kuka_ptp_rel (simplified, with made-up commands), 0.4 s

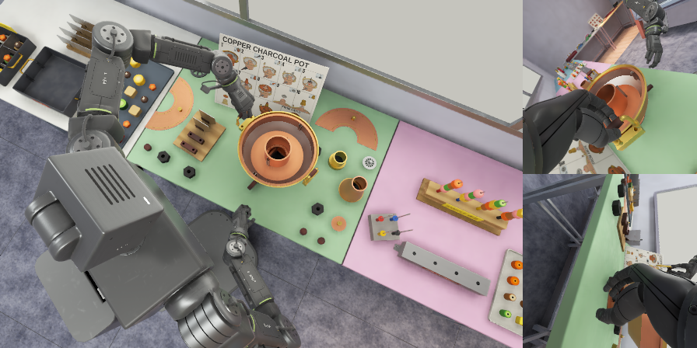R joints 12 37 -89 104 -49 -40 28, 283 -31 51, 67 -8 -74, 15 99 3, 28, tips 13 19 105, 20 60 106, 5 60 106, -8 34 55, -18 33 50. L joints 82 60 -111 93 125 -44 -73, 470 244 233, -2 0 -100, -13 99 0, 10, tips 13 -28 104, 19 -51 105, 5 -50 106, -8 -35 47, -18 -35 43. Torso joints 902. Base. Camera 221 -183 1228, 16 21 -96, 78 -62 0

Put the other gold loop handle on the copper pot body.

R: PTP_REL {A1 -0.02, A2 0.02, A3 0.01, A4 0.00, A5 -0.06, A6 0.02, A7 0.04}
R: GRIP(28.9)
L: PTP_REL {A1 -1.59, A2 -1.02, A3 0.58, A4 -1.31, A5 -0.27, A6 1.33, A7 -0.11}
L: GRIP(0.0)
